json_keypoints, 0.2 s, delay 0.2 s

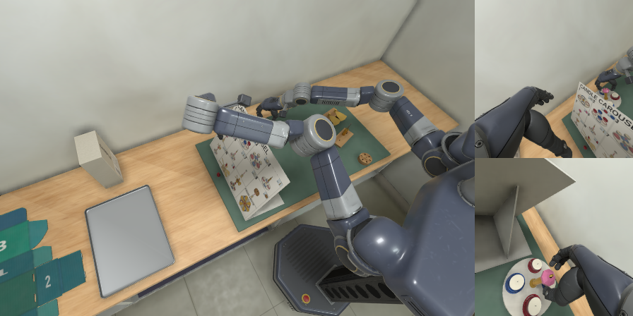R 677 -34 127, 0 0 -100, 92 39 0, 42, tips 15 19 124, 24 75 125, 7 76 125, -10 42 57, -22 41 51. L 602 290 417, 2 -23 -97, -93 35 -10, 96, tips 15 12 123, 21 -106 124, 4 -106 125, -13 -107 122, -28 -104 102. Base. Camera 198 537 981, 39 -33 -86, -60 -80 4
{"right": {"points": [676.8, -34.6, 247.3, 648.7, -46.1, 127.2, 705.4, -22.3, 127.4], "thumb": [14.6, 19.0, 124.5], "index": [24.0, 75.2, 125.4], "middle": [6.7, 75.9, 125.1], "ring": [-10.0, 42.4, 56.6], "little": [-21.9, 41.5, 51.0]}, "left": {"points": [599.3, 318.0, 534.2, 547.7, 310.8, 411.6, 655.7, 270.1, 423.4], "thumb": [15.1, 12.0, 123.1], "index": [21.1, -105.7, 124.2], "middle": [4.0, -106.2, 125.3], "ring": [-12.5, -106.9, 121.6], "little": [-28.1, -104.4, 102.2]}, "base": [0.0, 0.0, 0.000]}

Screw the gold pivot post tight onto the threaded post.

{"right": {"points": [650.4, -67.2, 281.7, 620.4, -80.9, 161.7, 680.9, -53.2, 161.8], "thumb": [14.7, 15.9, 124.4], "index": [23.9, 77.5, 125.4], "middle": [6.8, 78.0, 125.1], "ring": [-9.9, 41.3, 64.3], "little": [-22.1, 39.8, 55.7]}, "left": {"points": [598.9, 318.2, 534.4, 547.3, 311.1, 411.7, 655.3, 270.4, 423.5]}, "base": [-0.1, 0.1, 0.000]}
